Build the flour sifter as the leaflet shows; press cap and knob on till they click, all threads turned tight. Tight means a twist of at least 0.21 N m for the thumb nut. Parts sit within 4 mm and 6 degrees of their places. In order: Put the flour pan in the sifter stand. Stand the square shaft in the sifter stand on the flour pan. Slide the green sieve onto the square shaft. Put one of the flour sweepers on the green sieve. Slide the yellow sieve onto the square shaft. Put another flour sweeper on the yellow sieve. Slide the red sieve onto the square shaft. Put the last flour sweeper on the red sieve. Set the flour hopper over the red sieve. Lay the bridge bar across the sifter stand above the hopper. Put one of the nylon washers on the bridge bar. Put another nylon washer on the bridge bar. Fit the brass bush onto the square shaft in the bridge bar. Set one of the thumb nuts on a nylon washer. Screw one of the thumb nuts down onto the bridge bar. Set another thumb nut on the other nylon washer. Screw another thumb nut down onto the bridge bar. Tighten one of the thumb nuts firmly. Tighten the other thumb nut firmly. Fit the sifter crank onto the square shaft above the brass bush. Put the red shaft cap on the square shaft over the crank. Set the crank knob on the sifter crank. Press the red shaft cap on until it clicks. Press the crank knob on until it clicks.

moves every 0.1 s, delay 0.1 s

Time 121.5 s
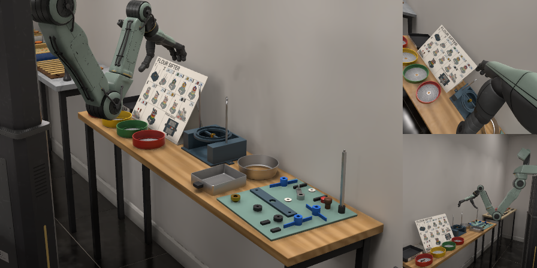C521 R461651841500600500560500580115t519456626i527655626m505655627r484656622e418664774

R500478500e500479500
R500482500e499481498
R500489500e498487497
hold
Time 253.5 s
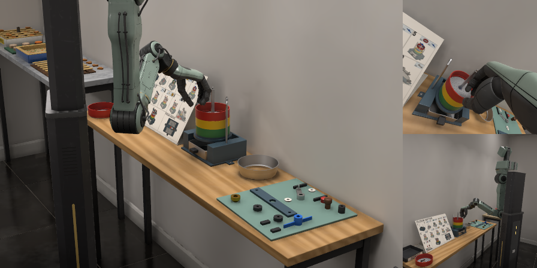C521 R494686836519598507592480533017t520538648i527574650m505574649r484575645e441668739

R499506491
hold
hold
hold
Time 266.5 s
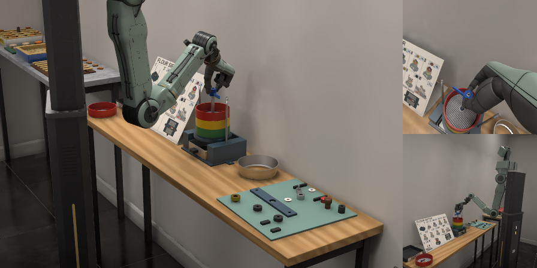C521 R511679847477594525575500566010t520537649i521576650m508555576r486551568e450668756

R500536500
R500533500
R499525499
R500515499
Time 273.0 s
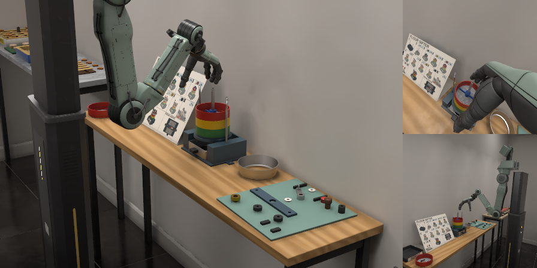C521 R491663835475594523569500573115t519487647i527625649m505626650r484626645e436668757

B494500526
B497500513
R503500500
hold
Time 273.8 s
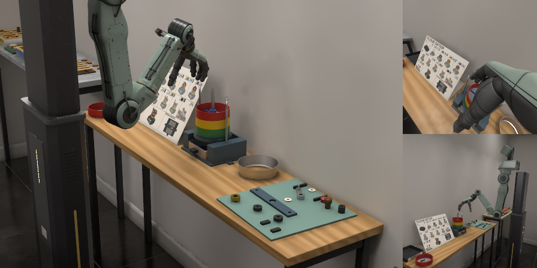C521 R483663838474594522564500577115t519487647i527625649m505626650r484626645e434669757

R515521471501499496500t500511501i500493501m500492500r500492500
R517523468502498495500t500511500i500494499m500490500r500490500
R517524469502497493500t500511500i500495498m500489500r500489500
R518525470501497492500t500511500m500489500r500489500
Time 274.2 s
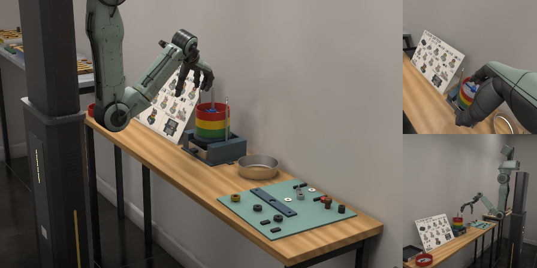C521 R491673825479595523561494579095t519501649i527614652m505616650r484617645e423669750

R520526471501498492500t500511500i500495499m500489500r500489500
R522525471502498491500t500511500i500493500m500489500r500490500
R523525472502497490500t500511500i500490500m500489500r500490500
R523525473502497490500t500510500i500489500m500489500r500489500
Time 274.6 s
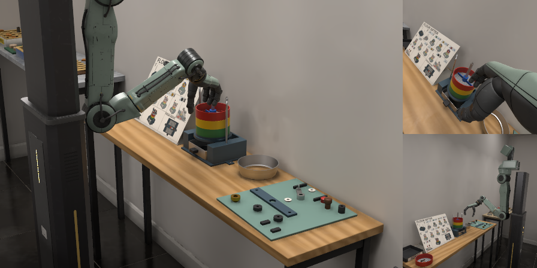C521 R500684812490596526557484581071t519514649i527606650m505602650r484603645e416668749

R524526475502498491500t500509500i500489500m500489500r500489500
R526526476503498491500t500508500i500489500m500489500r500489500
R527525477503498491500t500508500i500489500m500489500r500489500
R527525477502498491500t500508500i500489500m500489500r500489500
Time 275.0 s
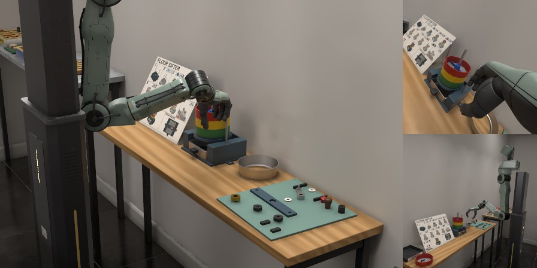C521 R511695801502595531550472582046t519525649i527592650m505588650r484589645e416668752

R528526478502499491500t500508500i500489500m500495500r500495500
R528526479503499492500t500502500i500495500m500495500r500495500
R529526481503499493500t500503500i500495500
R529527482502499494500t500501500i500499500m500499500
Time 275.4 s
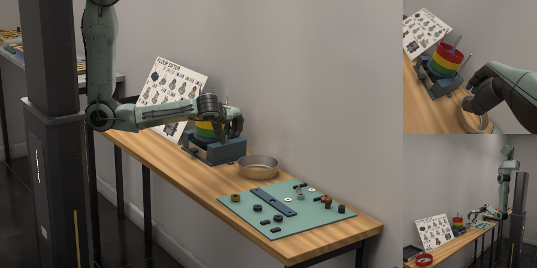C521 R524706792513593536544462581029t519532649i527581650m505580650r484581645e423669753

R529528483501499495500t501507498i500496499m500499499
R527528484501500496500t500501500i501498500m500499500
R521525488t500504499i500498500
R513519493t500507498i500496499m500497499
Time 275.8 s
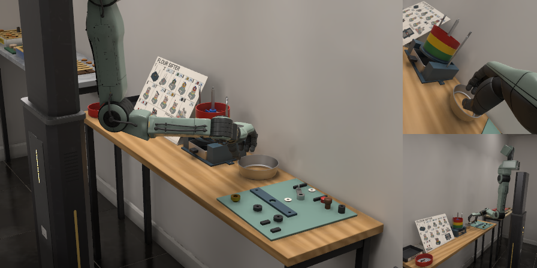C521 R536719785519590538541457580023t520536648i527578650m505578649r484579645e435669751

R506510497t500499500i500501500m501500500
R502503499t500496501i500501500m500501500
Ri500502501
hold
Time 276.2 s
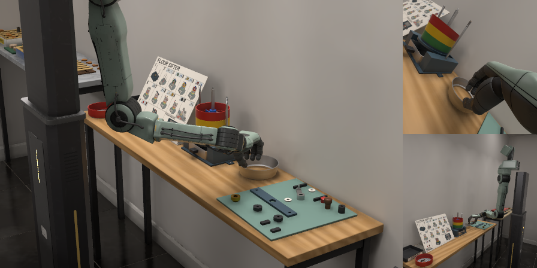C521 R539723783519590538541457581023t520536648i527578649m505578649r484579645e437668751

hold
hold
hold
R500508500
R500517500
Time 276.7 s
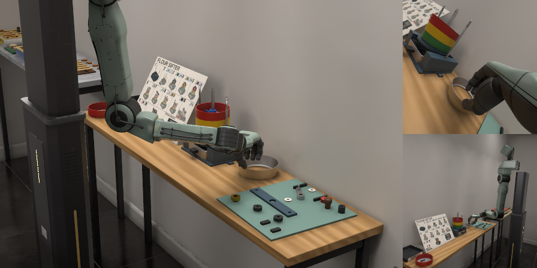C521 R539724783519591538541458581025t520535648i527578650m505578649r484579645e437668751

R500520500
R500518500
R500514500
R499510500
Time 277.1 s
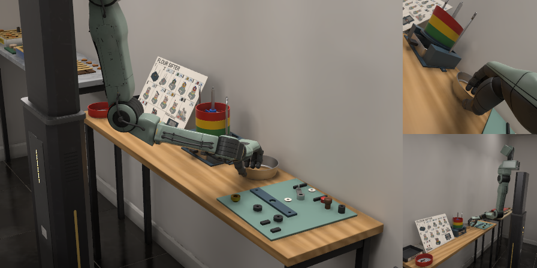C521 R539732783519590538541457581025t520535648i527578650m505578649r484579645e439668750

R500505500
hold
hold
hold
Rt500503500i500497500m500497500r500497500
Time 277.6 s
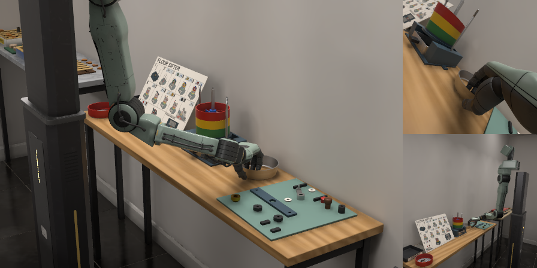C521 R539733783519591538541458581025t520535648i527578650m505578649r484579645e440668750

Rt500505500i500495500m500496500r500495500
Ri500495500m500496500r500495500
Rt500504500i500495500m500496500r500495500
Rt500503500i500495500m500496500r500495500
Rt500503500i500495500m500496500r500495500
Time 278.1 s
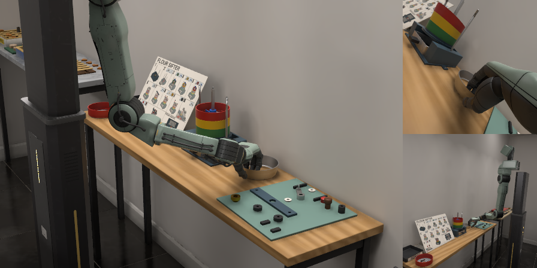C521 R539733783519591538541458581013t520540648i527571650m505572650r484572645e440668750

Rt500503500i500499500m500496500r500495500
Rt500504500i500501500m500496500r500495500
Rm500495500r500498500
Rt500502500m500495500r500501500
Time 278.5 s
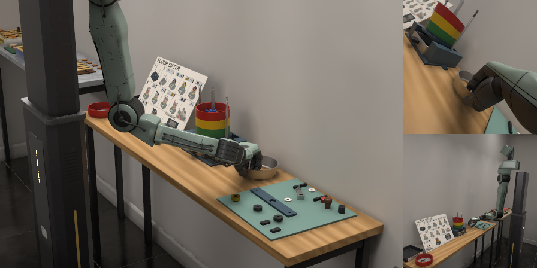C521 R539733784519591538541458581007t520543649i527570650m505568650r484567646e440668750

Rt500499500m500495500
Rt500505499i500496499m500500499r500498499
Rt501514495i500491497m500498498
Rt501516495i500490497
R500500500t501518493i500490496m501496498r500497499
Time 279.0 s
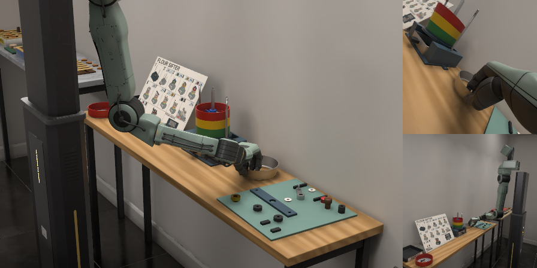C521 R539733783519591538541458581001t520547648i527568650m505564649r484568645e440668750

Rt502520492i499488495m501495497r500496499
Rt502521491
Rt502521492i499487496m500495498r501496498
Ri500487495r501496498
R500497500t501521492
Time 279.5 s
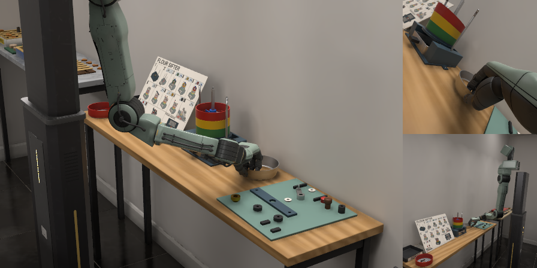C521 R539733784519591538541458581000t521547648i526568650m506564649r484566645e440668750

R500491500
R499487500
R499487500
R500491500t501523491i500486495r500497499
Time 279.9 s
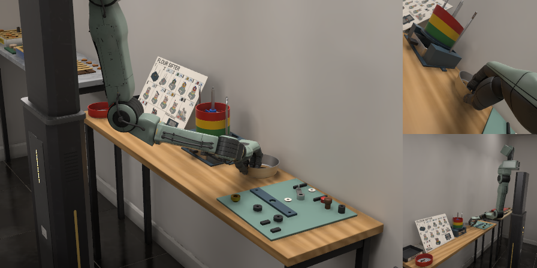C521 R539729783519591537541458581000t521547648i527568650m505564649r484566645e438668751

R500495500t502526488i499484493m500494497
Rt502529487i499482493m500493497r500496498
R500500500t502530486i499481492r501495498
Rt502530486i500480492m501492497
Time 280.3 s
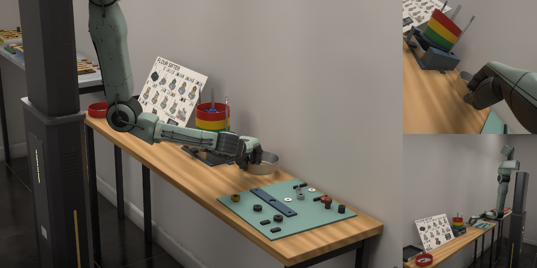C521 R539727783519591538541458581000t521548648i526568650m505563649r484566645e438668751

hold
hold
hold
R499486501500501500500
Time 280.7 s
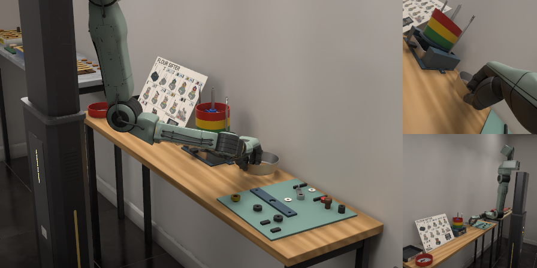C521 R539728783519591538541458581000t521548648i527568650m505563649r484566645e438668751

R498471502500502499500
R496458504500504499500
R495450506501506500500
R492445510501508500500
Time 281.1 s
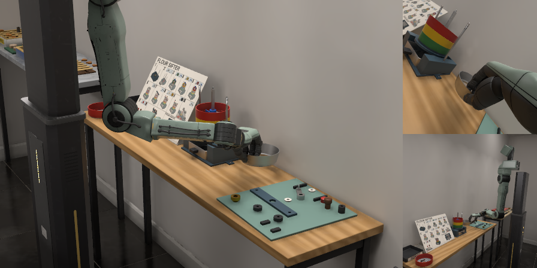C521 R538714785521591536545458579000t521548648i527568650m505563649r484566645e431669752

R490445514501509499500
R487445518501511499500
R485444522501512499500
R484446525501513499500
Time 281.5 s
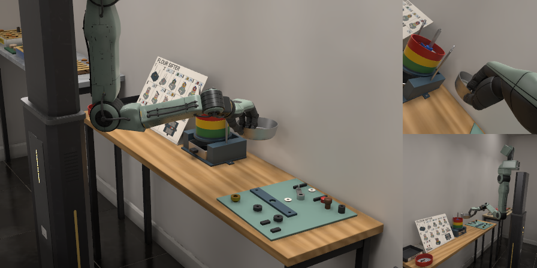C521 R534689791527591533557458571000t521548648i527568650m505563649r484566645e420668753

R485451527502513499500
R485456527502512499500
R486465526501510499500
R486473525501508499500
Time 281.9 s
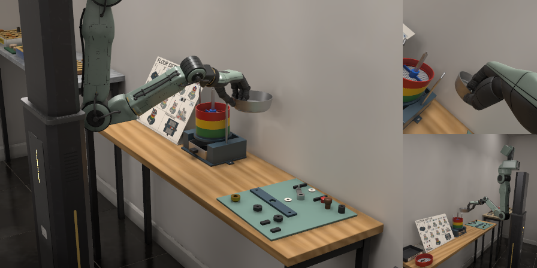C521 R527669803534590527568457559000t521548648i527568650m505563649r484566645e414668749

R486477524501508499500
R485480525501508499500
R485485525501507499500
R485489525501506499500
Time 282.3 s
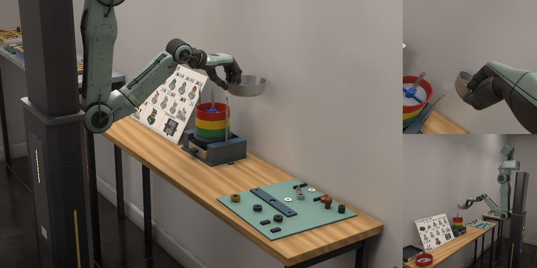C521 R521659813538590523575456549000t521548648i527568650m505563649r484566645e417668745

R485489525501506500500
R484490526500506500500
R483492528500505500500
R483494529500505499500
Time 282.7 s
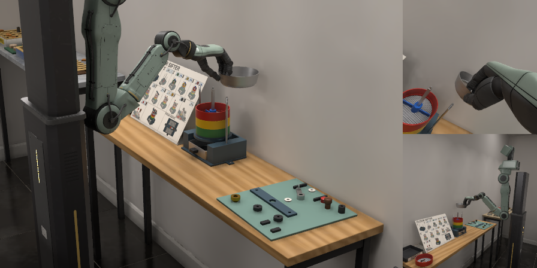C521 R514655825540589520579455542000t521548648i527568650m505563649r484566645e423668746

R483495529500505499500
R480496529500505500500
R475498530500506500500
R472502529500505500500
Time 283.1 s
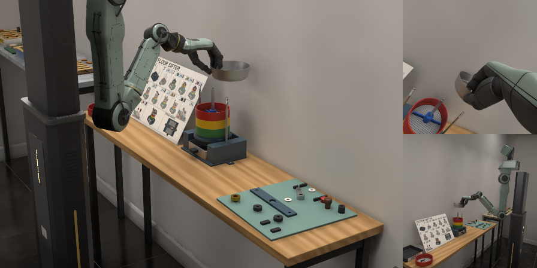C521 R506653837543589516582454535000t521548648i527568650m505563649r484566645e429669754

R471510521500503500500
R472517512
R480521505
R491521501
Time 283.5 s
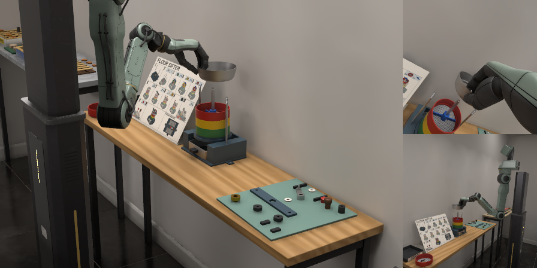C521 R493660846544589514583454531000t521548648i527568650m505563649r484566645e429669753

R498524500t500530486i499480491m500493496
R500529500
R500532500
R500533499
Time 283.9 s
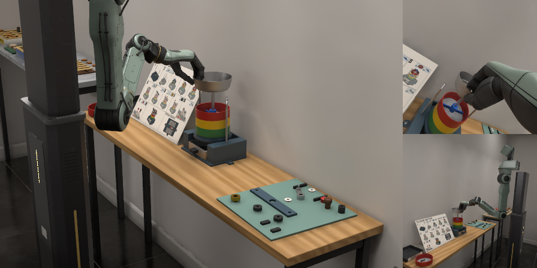C521 R493670846543589514583454531000t521547648i527568650m505563649r484566645e427669747

R500529499
R500523499
R500512500
R499504500
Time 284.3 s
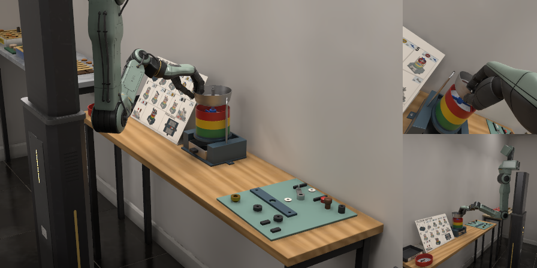C521 R493682846543589515583454531000t521547648i527568650m505563649r484566645e426668743

hold
hold
hold
R501499500500501500500
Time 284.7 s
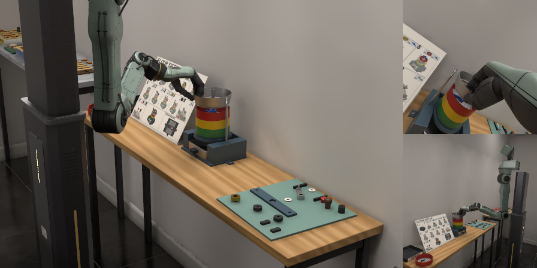C521 R492682846543589515583454531000t521547648i527568650m505563649r484566645e426668743

hold
hold
hold
R500503499
R500506499
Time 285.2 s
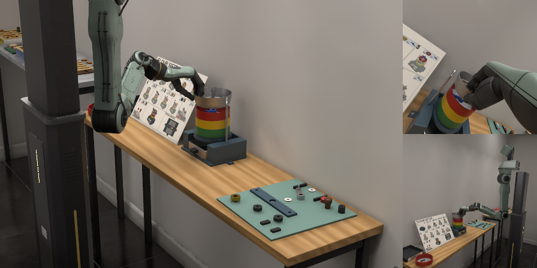C521 R493682846543589514584455531000t521547648i527568650m505563649r484566645e427668743

R500507499501500499500
R500506500
R500506500
R500505500
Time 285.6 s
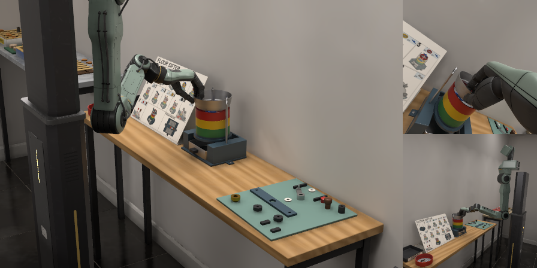C521 R493685846544589515583454530000t521547648i527568650m505563649r484566645e426668742

R500505500
R500504500
R500502499
hold
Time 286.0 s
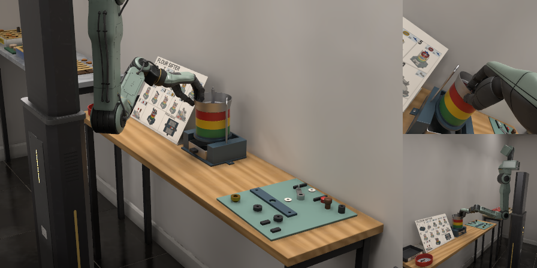C521 R493687846544589515583454530000t521547648i527568650m505563649r484566645e426668741

R500500500
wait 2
Rt499523491i499484494m501495498r500496498
Rt500508497i500495498m500498499r500499499
Rt500499500i500501500m500501500r500501500
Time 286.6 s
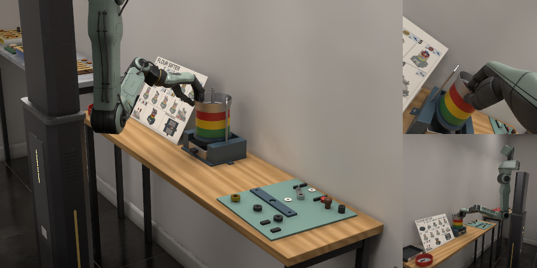C521 R493687846544589515583454530000t521547648i527568650m505563649r484566645e426668741

hold
Rm500501500r500501500
Rt500499500i500501500m500501500r500501500
Rt500497500i500502500m500503500r500503500
Rt499493500i500506500m500508500r500506500
Rt499493500i500506499m500508500r500506500
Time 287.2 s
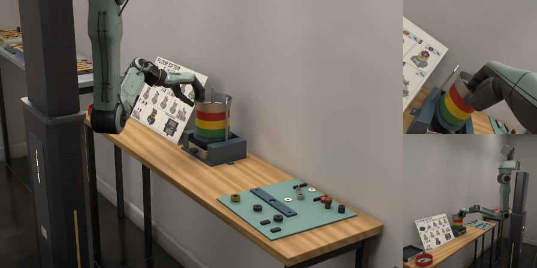C521 R493687846544589515583454530009t521542648i527572650m505568649r484571645e426668741

Ri500504500
R500499500t499498500i500499500
R500491500
R501482500
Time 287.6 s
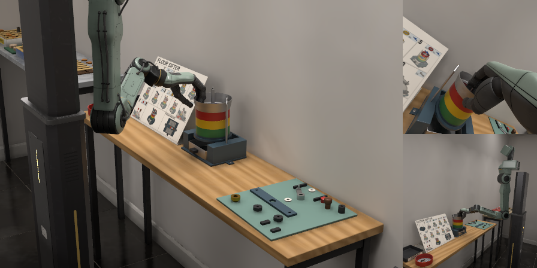C521 R493686845544589515583454530018t519538648i527574650m505574649r484575645e426668741

R501477499
R502477497
R504479493
R506482490
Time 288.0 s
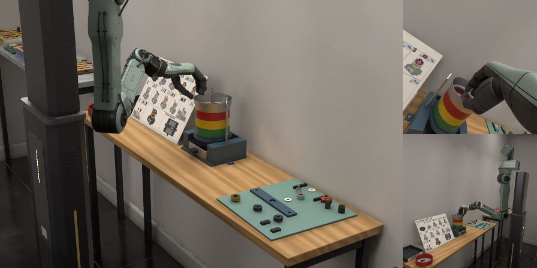C521 R494676844544589515583454530017t519538648i527574650m505574649r484575645e426668743

R504489493
hold
hold
hold
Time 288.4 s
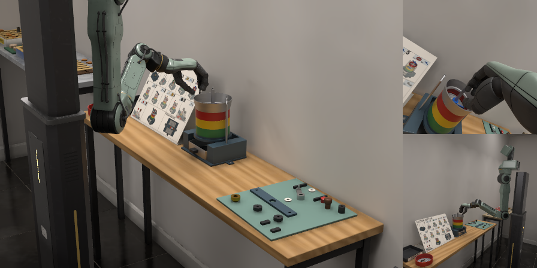C521 R495673842544589515583454530017t519538648i527574650m505574649r484575645e426668743

hold
Ri500501500
Rt500495502i500508502m501497498r500499500
Rt500480504i498524504m502484483r501487491
Rt500463502i495539501m502479462r502473469
